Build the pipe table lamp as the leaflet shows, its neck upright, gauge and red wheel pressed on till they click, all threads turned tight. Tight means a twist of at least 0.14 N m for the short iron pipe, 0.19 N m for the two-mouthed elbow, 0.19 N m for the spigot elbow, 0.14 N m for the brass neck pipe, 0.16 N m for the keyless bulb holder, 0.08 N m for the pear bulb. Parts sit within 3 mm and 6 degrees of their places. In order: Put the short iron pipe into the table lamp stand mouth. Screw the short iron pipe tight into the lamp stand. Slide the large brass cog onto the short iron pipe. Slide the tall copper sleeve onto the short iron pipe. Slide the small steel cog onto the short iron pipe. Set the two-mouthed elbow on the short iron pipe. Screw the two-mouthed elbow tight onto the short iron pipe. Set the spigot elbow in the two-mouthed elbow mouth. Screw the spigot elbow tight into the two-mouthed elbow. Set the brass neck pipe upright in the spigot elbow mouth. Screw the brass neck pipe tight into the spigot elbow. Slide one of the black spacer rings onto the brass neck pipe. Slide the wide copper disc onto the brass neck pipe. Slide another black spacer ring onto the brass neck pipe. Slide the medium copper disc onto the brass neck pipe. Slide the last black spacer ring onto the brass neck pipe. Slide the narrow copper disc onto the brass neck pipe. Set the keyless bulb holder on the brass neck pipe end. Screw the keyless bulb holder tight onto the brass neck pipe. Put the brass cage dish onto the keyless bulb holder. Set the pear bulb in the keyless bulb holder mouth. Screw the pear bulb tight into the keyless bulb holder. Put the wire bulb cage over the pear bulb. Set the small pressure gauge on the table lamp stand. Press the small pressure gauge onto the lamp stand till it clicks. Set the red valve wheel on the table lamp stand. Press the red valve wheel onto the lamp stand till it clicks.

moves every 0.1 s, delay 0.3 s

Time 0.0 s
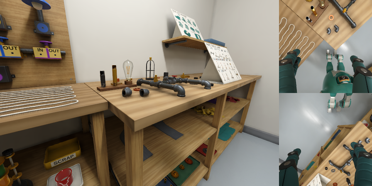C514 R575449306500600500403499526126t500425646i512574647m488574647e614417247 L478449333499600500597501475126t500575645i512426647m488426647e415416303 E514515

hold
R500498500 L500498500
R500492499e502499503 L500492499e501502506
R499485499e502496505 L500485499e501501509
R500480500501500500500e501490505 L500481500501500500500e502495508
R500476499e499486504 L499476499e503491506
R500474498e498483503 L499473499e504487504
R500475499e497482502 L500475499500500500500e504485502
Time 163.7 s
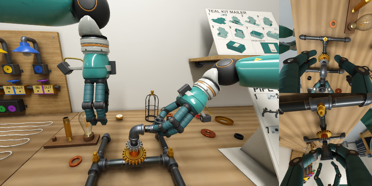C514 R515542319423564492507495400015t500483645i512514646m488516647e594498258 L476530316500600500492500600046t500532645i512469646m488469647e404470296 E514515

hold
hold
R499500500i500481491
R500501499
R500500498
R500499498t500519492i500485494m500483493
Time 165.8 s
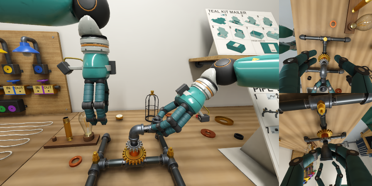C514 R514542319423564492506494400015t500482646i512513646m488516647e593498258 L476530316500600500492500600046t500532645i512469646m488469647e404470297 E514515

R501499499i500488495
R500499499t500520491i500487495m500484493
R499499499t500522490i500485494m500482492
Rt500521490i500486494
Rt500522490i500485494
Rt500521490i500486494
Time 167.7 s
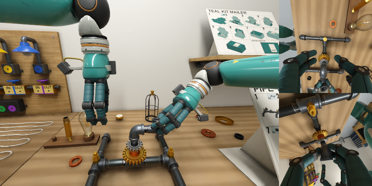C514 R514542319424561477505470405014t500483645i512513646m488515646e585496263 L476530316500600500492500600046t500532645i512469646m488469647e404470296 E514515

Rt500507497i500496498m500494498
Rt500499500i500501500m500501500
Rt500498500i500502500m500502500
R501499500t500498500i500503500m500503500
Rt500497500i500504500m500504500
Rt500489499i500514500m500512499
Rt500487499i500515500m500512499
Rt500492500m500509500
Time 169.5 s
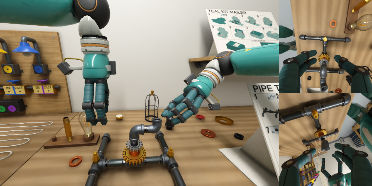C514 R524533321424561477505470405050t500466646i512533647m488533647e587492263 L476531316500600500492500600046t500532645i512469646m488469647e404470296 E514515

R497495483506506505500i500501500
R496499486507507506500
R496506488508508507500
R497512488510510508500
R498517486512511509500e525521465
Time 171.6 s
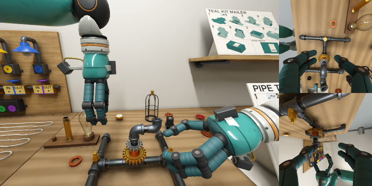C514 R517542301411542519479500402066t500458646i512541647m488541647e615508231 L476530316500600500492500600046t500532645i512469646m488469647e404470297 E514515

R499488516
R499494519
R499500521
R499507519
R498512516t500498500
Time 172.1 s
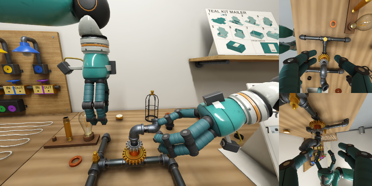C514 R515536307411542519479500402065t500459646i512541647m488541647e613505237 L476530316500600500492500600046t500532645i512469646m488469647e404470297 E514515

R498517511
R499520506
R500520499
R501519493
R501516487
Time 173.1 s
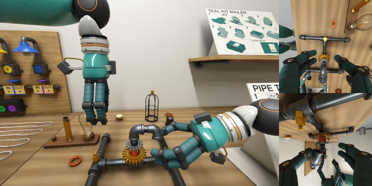C514 R514550309411542519479500402068t500456646i512541647m488541647e607513238 L476530316500600500492500600046t500532645i512469646m488469647e404470297 E514515

R500483488
R500480494t500504499
R500480501
R499481507
R499484512
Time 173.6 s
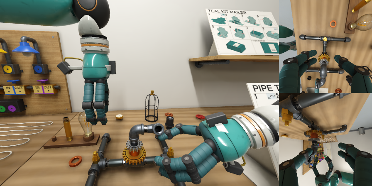C514 R515544301411542519479500402066t500457646i512541647m488541647e613510233 L476530316500600500492500600046t500532645i512469646m488469647e404470297 E514515

R499488517t500499501
R498494519t500498501
R498499520t500497501
R499507519t500497500
R499512517t500496500
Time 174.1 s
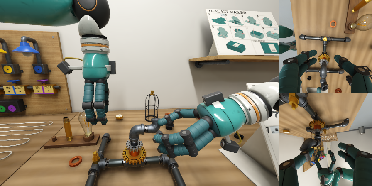C514 R515536307411542519479500402063t500461645i512541647m488541647e613505237 L476530316500600500492500600046t500532645i512469646m488469647e404470297 E514515

R499517512
R499519506
R499520499
R500520494
R501517488
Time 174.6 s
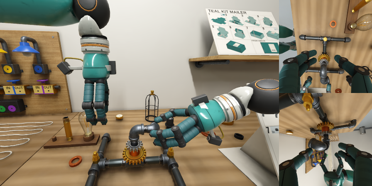C514 R514541315411542519479500402067t500457645i512541647m488541647e607508242 L476530316500600500492500600046t500532645i512469646m488469647e404470297 E514515

R501512484t500501500
R501506480t500502500
R501500479
R501494481t500503500
R500488484t500504500
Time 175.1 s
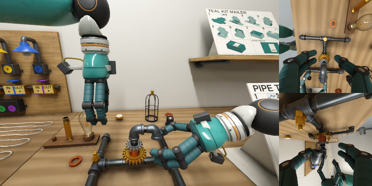C514 R514550309411542519479500402068t500455645i512541647m488541647e607513238 L476530316500600500492500600046t500532645i512469646m488469647e404470297 E514515

R500484488
R500481493t500504500
R500479500
R499480506
R499483512
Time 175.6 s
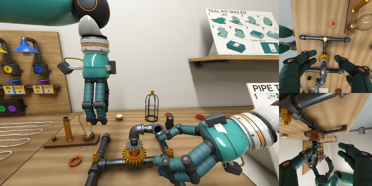C514 R514544301411542519479500402066t500458645i512541647m488541647e613510233 L476530316500600500492500600046t500532645i512469646m488469647e404470297 E514515

R499488517t500499500
R498494520t500498500
R498499520t500497501
R499506519t500496501
R499511517t500496500
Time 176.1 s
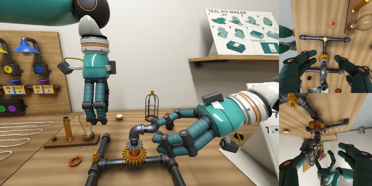C514 R514536306411542519479500402063t500461645i512541647m488541647e613505237 L476530316500600500492500600046t500532645i512469646m488469647e404470297 E514515

R499516512
R499519506
R499521500
R500520494
R500517488
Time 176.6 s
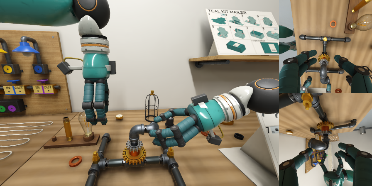C514 R514541315411542519479500402067t500457646i512541647m488541647e607508242 L476530316500600500492500600046t500532645i512469646m488469647e404470297 E514515

R501512484t500501500
R501507481
R501502481t500502500
R500500487t500503500
hold
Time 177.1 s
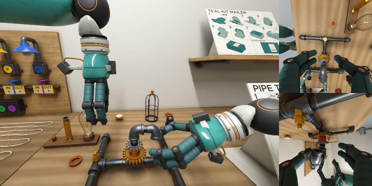C514 R514550310411542519479500402068t500456645i512541647m488541647e607513239 L476530316500600500492500600046t500532645i512469646m488469647e404470297 E514515

Rt500504500
hold
R500498499
R501494493t500503500
R501489487
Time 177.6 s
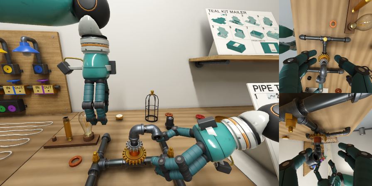C514 R514550305411542519479500402067t500457646i512541647m488541647e610513235 L476530316500600500492500600046t500532645i512469646m488469647e404470297 E514515

R500484487
R500481493
R500480500
R499480506
R499483511t500499500
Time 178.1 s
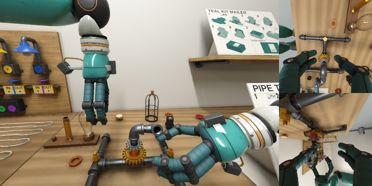C514 R514544301411542519479500402064t500459646i512541647m488541647e613510233 L476530316500600500492500600046t500532645i512469646m488469647e404470297 E514515

R499487516
R498494519t500498500
R498499520t500497500
R498506519
R499511518t500496500
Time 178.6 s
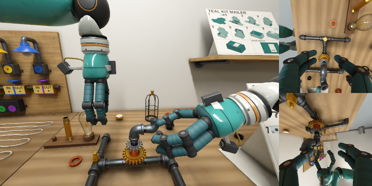C514 R514536306411542519479500402063t500461645i512541647m488541647e613505237 L476530316500600500492500600046t500532645i512469646m488469647e404470297 E514515

R499516513
R499518507
R500520500
R500520495
R500517489
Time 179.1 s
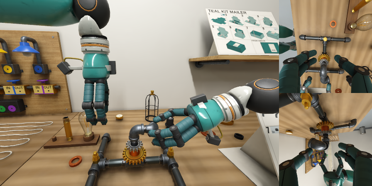C514 R513541315411542519479500402066t500457645i512541647m488541647e607508242 L476530316500600500492500600046t500532645i512469646m488469647e404470297 E514515

R501513485t500501500
R501508481
R501501479t500502500
R501495480t500503500
R500489483
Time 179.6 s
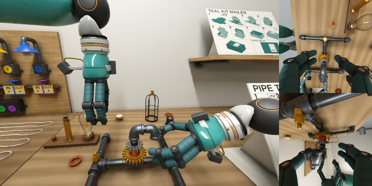C514 R513550310411542519479500402068t500456645i512541647m488541647e607513239 L476530316500600500492500600046t500532645i512469646m488469647e404470297 E514515

R500484487t500504500
R500482492
R500488496t500503500
R501496499
R509500501
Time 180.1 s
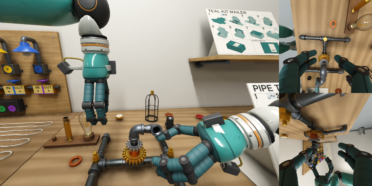C514 R514545301411542519479500402066t500458645i512541647m488541647e613510234 L476530316500600500492500600046t500532645i512469646m488469647e404470297 E514515

R518500502501500500500
R520499504505499498500t500498500
R517496508511498496500t500504500i500496500m500496500
R509494513519496493500t500505500i500490500m500495500
R502492517527495489500i500495500m500495500
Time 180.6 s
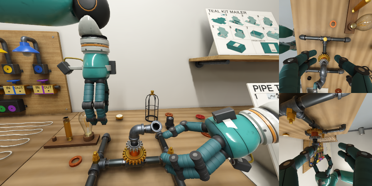C514 R519543301411542520479501402064t500460645i512541647m488541647e615508231 L476530316500600500492500600046t500532645i512469646m488469647e404470297 E514515

R497490519531493487500t500505500i500495500m500495500
R497490519531493486500t500504500i500496500m500495500
R498492516525494488500t500502500i500498500m500498500
R499494511517496491500t500511497i500491498m500491498
R499497505509498495500t500505499i500496499m500496499
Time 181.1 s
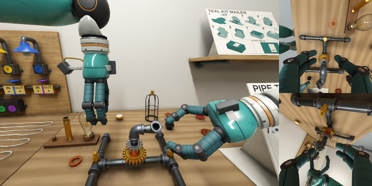C514 R521539309417547531493546411052t500466646i512534647m488535647e616506232 L476530316500600500492500600046t500532645i512469646m488469647e404470297 E514515

Rt500499500i500500501m500499500
Ri500503501
Rt500496501
R499501501
R495504503501500500500
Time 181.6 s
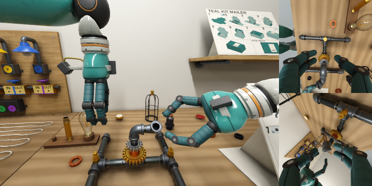C514 R521536313421549537504565424042t500470645i512529647m488529646e615503235 L476530316500600500492500600046t500532645i512469646m488469647e404470297 E514515

R489507504503500500500
R487508505503500500500
R487508506502500500500
R488507506
R490506505
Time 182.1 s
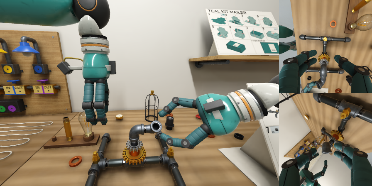C514 R518539315421548539504567425045t500468645i512531647m488530646e614505236 L476530316500600500492500600046t500532645i512469646m488469647e404470297 E514515

R494503503
hold
hold
Rt500504500i500496500m500496500
Rt500505500i500495500m500495500
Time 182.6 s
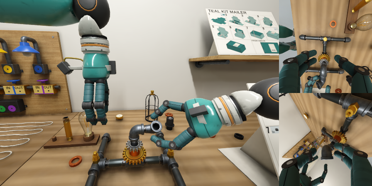C514 R513541317421547539504567426045t500468645i512531647m488530646e610507240 L476530316500600500492500600046t500532645i512469646m488469647e404470297 E514515

Ri500495500
Rt500505500i500495500m500495500
Rt500505500i500495500m500496500
Rt500505500i500495500m500496500
Rt500505500i500495500m500496500
Rt500505500i500495500m500496500
Rt500505500i500495500m500496500
